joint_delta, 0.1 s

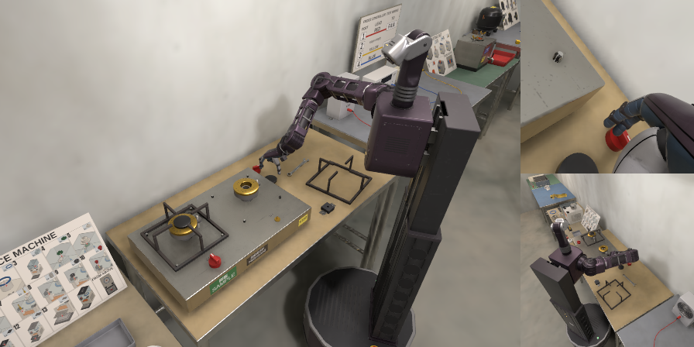R joints 84 39 -125 109 27 -65 113, 496 -149 81, 2 0 -100, 97 -24 2, 74, tips 13 -4 104, 20 82 105, 5 82 105, -9 34 55, -18 33 50. Torso joints 744. Base. Camera 188 1077 1030, 22 -76 -61, -96 -28 0

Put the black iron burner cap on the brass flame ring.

R474507499470489520506501t500500500i500500500m500500500r500500500l501500499 B500500500
